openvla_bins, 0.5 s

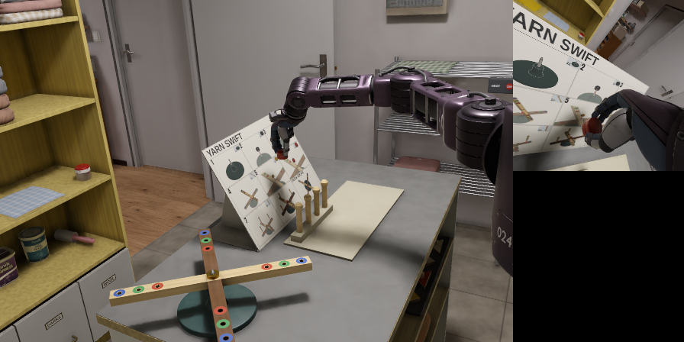R 70 -55 1308, 8 92 38, -43 -31 85, 24, tips 13 20 104, 20 57 105, 5 58 105, -8 36 47, -18 35 42. Base. Camera 666, -7 -92 -38

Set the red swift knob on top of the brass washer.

112 121 90 125 89 113 29 128 128 128 128 128 128 128 128 128 128 128 128 128 128 128 128 128 128
